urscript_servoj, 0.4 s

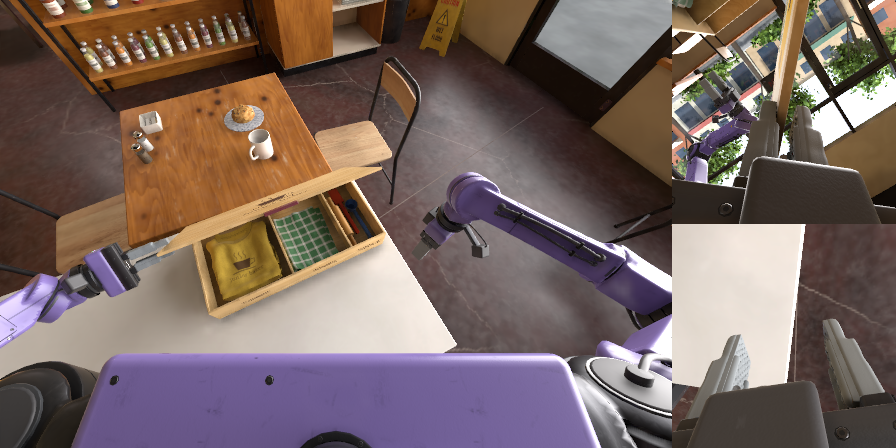R joints 41 66 122 121 -75 -101 42, 399 -234 164, -5 13 -99, 63 -76 -13, 60. L joints 80 114 60 112 22 -65 22, 356 376 252, 57 -81 -16, 64 31 71, 13. Torso joints 838. Base. Head 0 60. Camera 116 0 776, 50 0 -87, 0 -100 0
servoj([0.7202, 1.1453, 2.1249, 2.1122, -1.3027, -1.7647, 0.7256]) # right
rq_move(93) # right
servoj([1.3910, 1.9852, 1.0503, 1.9579, 0.3821, -1.1364, 0.3881]) # left
rq_move(219) # left
set_torso([0.838])
set_base([0.000, 0.000, 0.0000])
set_head([-0.0005, 1.0518])

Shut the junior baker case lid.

servoj([0.7196, 1.1451, 2.1249, 2.1115, -1.3036, -1.7638, 0.7246]) # right
servoj([1.4422, 1.9638, 0.8543, 1.9376, 0.4680, -1.1763, 0.0268]) # left
set_head([-0.0005, 1.0489])
